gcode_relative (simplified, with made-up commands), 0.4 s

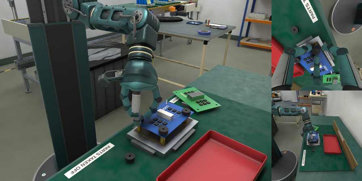R 484 100 86, 0 1 -100, -81 59 0, 33, tips 0 -25 152, 21 12 152, -21 12 152. Base. Camera 944 -140 428, -80 40 -46, 45 90 0

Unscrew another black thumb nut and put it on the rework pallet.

G91 G1 X-0.3 Y0.9 Z0.3 A-0.3 B0.3 C-46.7 S35.7
M100 (thumb) 0.0 -0.8 1.2
